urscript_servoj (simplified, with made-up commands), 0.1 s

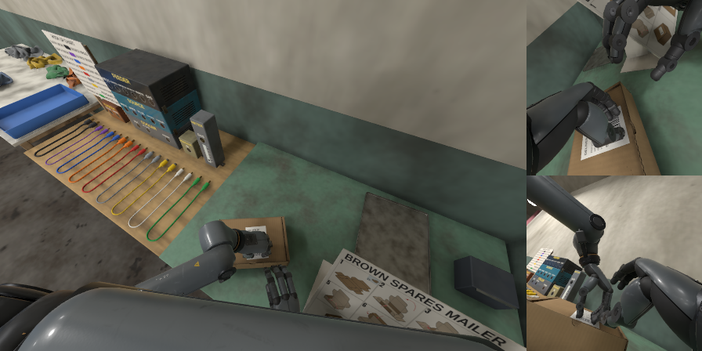R joints -19 39 -71 95 -130 -70 149, 215 1 934, 79 43 -44, 48 2 88, 56, tips 16 10 124, 27 83 124, 6 83 124, -16 83 121. L joints -12 41 -51 129 23 -52 -15, 299 50 872, 1 1 -100, -37 93 0, 22, tips 17 -27 123, 25 -66 124, 6 -66 124, -14 -67 121. Torso joints 803. Base. Camera 124 9 1550, 60 7 -80, 12 -99 0
right: servoj([-0.3347, 0.6870, -1.2479, 1.6539, -2.2709, -1.2170, 2.6005])
right: rq_move(106)
right: set_thumb([0.016, 0.010, 0.124])
right: set_index([0.027, 0.083, 0.124])
right: set_middle([0.006, 0.083, 0.124])
right: set_ring([-0.016, 0.083, 0.121])
left: servoj([-0.2052, 0.7204, -0.8818, 2.2430, 0.4069, -0.9089, -0.2569])
left: rq_move(195)
left: set_thumb([0.017, -0.027, 0.123])
left: set_index([0.025, -0.066, 0.124])
left: set_middle([0.006, -0.066, 0.124])
left: set_ring([-0.014, -0.067, 0.121])
set_torso([0.803])
set_base([0.000, 0.000, 0.0000])

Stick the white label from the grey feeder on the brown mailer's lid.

right: servoj([-0.3341, 0.6869, -1.2474, 1.6550, -2.2699, -1.2154, 2.5999])
right: rq_move(105)
right: set_thumb([0.017, 0.010, 0.124])
right: set_index([0.026, 0.083, 0.124])
left: servoj([-0.2035, 0.7200, -0.8817, 2.2346, 0.4103, -0.9050, -0.2599])
left: rq_move(193)
left: set_index([0.026, -0.067, 0.125])
left: set_middle([0.006, -0.067, 0.125])
left: set_ring([-0.015, -0.067, 0.121])
set_base([0.000, 0.000, -0.0002])
